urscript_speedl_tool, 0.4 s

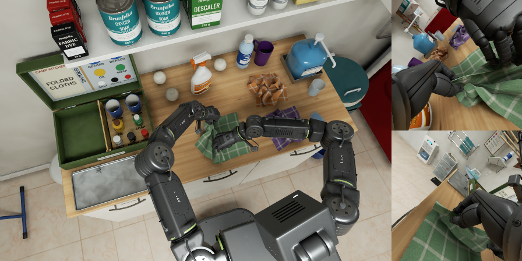R 110 1103 348, -20 98 -5, -94 -21 -26, 0, tips 13 32 105, 18 42 106, 3 45 105, -11 40 103, -23 40 92. L 81 1095 469, 0 100 0, -93 0 -36, 0, tips 13 -34 104, 18 -44 106, 3 -42 105, -11 -39 103, -23 -39 92. Base. Camera 2077, 1 93 37, 100 -1 0

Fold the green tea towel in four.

speedl(in_tool([-0.004, -0.034, -0.003, -0.12, 0.01, 0.00]), a=5) # right
rq_move(255) # right
set_thumb([0.000, 0.000, 0.000]) # right
set_index([0.000, 0.000, 0.000]) # right
set_middle([0.000, 0.000, 0.000]) # right
set_ring([0.000, 0.000, 0.000]) # right
set_little([0.000, 0.000, 0.000]) # right
speedl(in_tool([-0.001, -0.032, 0.005, -0.06, -0.01, -0.02]), a=5) # left
rq_move(255) # left
set_thumb([0.000, 0.000, 0.000]) # left
set_index([0.000, 0.000, 0.000]) # left
set_middle([0.000, 0.000, 0.000]) # left
set_ring([0.000, 0.000, 0.000]) # left
set_little([0.000, 0.000, 0.000]) # left
set_base([0.000, 0.000, 0.000])
